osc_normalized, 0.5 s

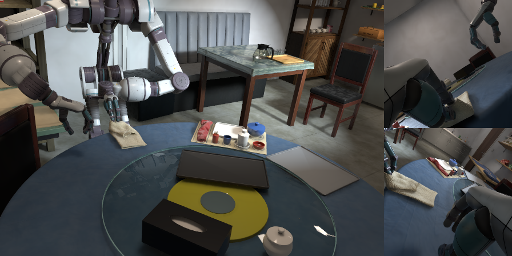R 742 -350 140, 3 14 -99, 20 97 15, 36, tips 21 30 153, 30 86 154, 6 86 154. L 515 -121 56, 71 -2 -71, -71 1 -71, 0, tips 22 -46 154, 31 -65 156, 6 -62 154. Base. Camera 2048 -608 794, -76 48 -43, 49 86 9

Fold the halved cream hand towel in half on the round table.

[0.000, 0.000, 0.000, 0.000, 0.000, 0.000, 0.39, 0.000, 0.000, 0.000, 0.000, 0.000, 0.000, 0.000, 0.000, 0.000, -0.030, -0.015, -0.087, -0.003, -0.026, 0.002, 1.00, 0.000, 0.000, 0.000, 0.000, 0.000, 0.000, 0.000, 0.000, 0.000, 0.000, 0.000, 0.000]
